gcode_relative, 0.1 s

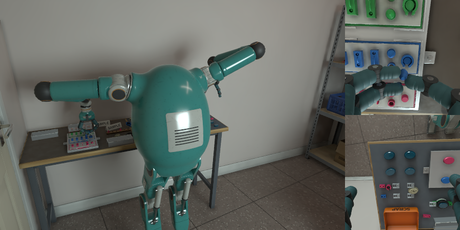R 251 -422 221, 0 -1 -100, 0 100 -1, 126, tips 0 -75 146, 12 74 147, -12 74 147. L 333 381 56, 1 0 -100, -4 -100 0, 3, tips 0 11 130, 12 -10 131, -12 -6 130. Base. Camera -1089 453 722, 85 -37 -38, -40 -92 1

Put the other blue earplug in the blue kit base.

T2 G91 G1 X-0.7 Y3.7 Z-4.9 A-0.1 B0.0 C-1.2 S0.0
